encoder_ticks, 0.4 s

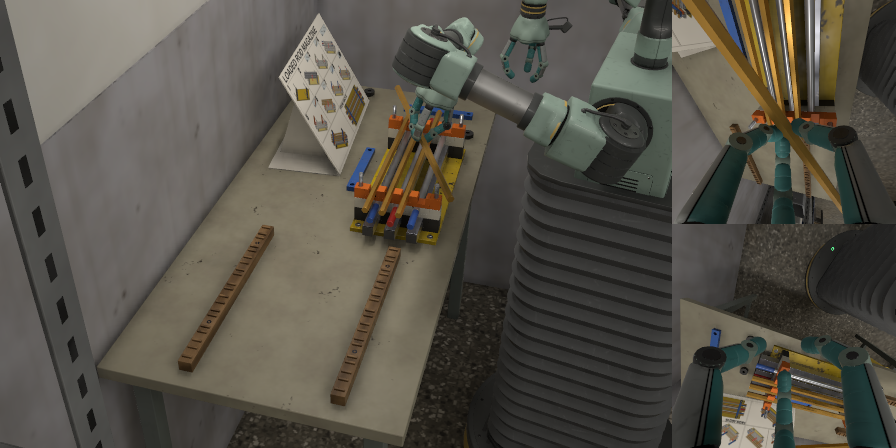R joints 115 72 -98 133 -114 119 110, 331 -331 235, 0 0 -100, -1 100 0, 46, tips 0 -31 147, 27 15 147, -27 16 147. L joints 112 12 -106 110 -119 99 -82, 467 26 204, 27 15 -95, -80 -52 -31, 6, tips 0 18 146, 3 -6 145, -7 -6 143. Torso joints 385. Base. Camera -78 1553 1119, 36 -73 -58, -90 -44 0
3360,2871,934,3563,751,3405,3300,46,0,-31,147,27,15,147,-27,16,147,3320,2179,842,3297,691,3179,1118,6,0,18,146,3,-6,145,-7,-6,143,385,0,0,2048

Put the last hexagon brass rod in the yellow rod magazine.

3360,2869,935,3564,752,3404,3303,46,0,-32,146,27,15,147,-26,15,147,3309,2022,845,3205,680,3138,1054,27,0,-11,128,-26,15,115,20,11,119,386,0,0,2048
